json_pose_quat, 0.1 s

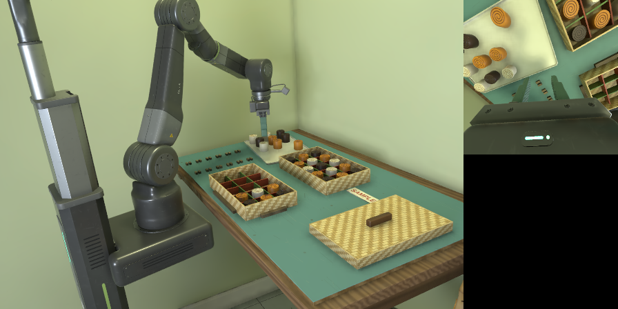R 536 104 125, -1 0 -100, -56 -83 1, 43. Base. Camera -274 -1042 554, 47 81 -34, 84 -53 -10
{"arm": {"position": [0.536, 0.104, 0.125], "rotation": [0.002, 0.956, -0.294, -0.002], "gripper": 0.043}, "base": [0.000, 0.000, 0.000]}

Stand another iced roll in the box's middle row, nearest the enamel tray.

{"arm": {"position": [0.565, 0.148, 0.114], "rotation": [-0.001, 0.956, -0.294, -0.001]}}
